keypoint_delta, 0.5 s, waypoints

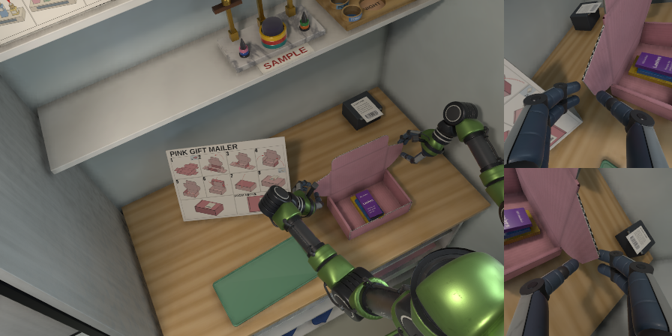R 356 1243 860, -56 73 40, 7 -43 90, 26, tips 0 -22 145, 12 20 147, -12 21 146. L 23 1243 714, 27 63 73, 73 36 -58, 23, tips 0 21 146, 12 -20 147, -12 -19 147. Base. Camera 1411, -12 83 55, 99 14 0

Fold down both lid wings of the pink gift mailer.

R485504498489486503485500477t500507500i500490499m500493500 L520501514497492507524505489t500492500i500510500m500509500 B500500500
